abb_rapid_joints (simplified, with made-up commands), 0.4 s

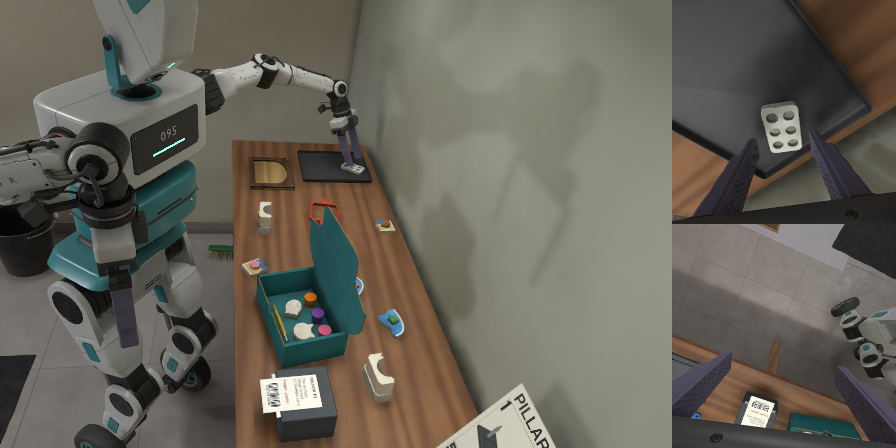R joints 149 65 -124 101 116 -107 -18, 383 -377 357, 0 0 -100, -77 64 0, 128. L joints 121 98 -143 42 127 -60 -65, 278 799 45, 41 0 -91, -1 100 0, 63. Torso joints 377. Base. Camera 850 -768 955, -29 76 -59, 89 44 13
T_ROB_R: MoveAbsJ [149.4,65.2,-123.8,101.1,116.2,-106.7,-17.6], v10, fine, tool0;
T_ROB_R: g_MoveTo 128.0;
T_ROB_L: MoveAbsJ [120.5,98.3,-142.7,42.4,127.0,-60.0,-65.2], v10, fine, tool0;
T_ROB_L: g_MoveTo 63.3;
Set_torso [376.7];
Set_base [0.0,0.0,0.0];

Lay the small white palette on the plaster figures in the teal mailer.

T_ROB_R: MoveAbsJ [149.5,65.3,-123.9,101.2,116.2,-106.7,-17.5], v10, fine, tool0;
T_ROB_L: MoveAbsJ [101.3,91.1,-147.6,39.0,155.2,-53.8,-75.3], v200, fine, tool0;
